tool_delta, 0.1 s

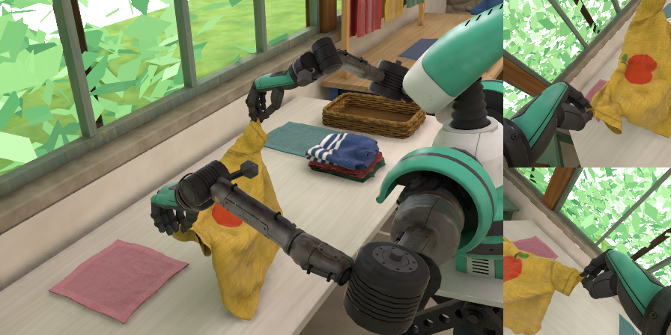R -13 503 1261, -29 95 10, -90 -31 30, 0, tips 15 46 121, 21 58 125, 4 55 124, -13 52 122, -27 54 109. L -173 591 935, -13 97 20, 56 24 -79, 0, tips 16 -45 122, 19 -59 126, 3 -54 124, -13 -50 122, -27 -52 110. Base. Camera 880, -3 45 89, 100 7 0

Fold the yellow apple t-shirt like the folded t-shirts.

R479502480496500500500t503518491i499483493m501494498r500500500l500500500 L504480467505502507500t503478489i501519492m501506497r500499500l500499500 B500500500
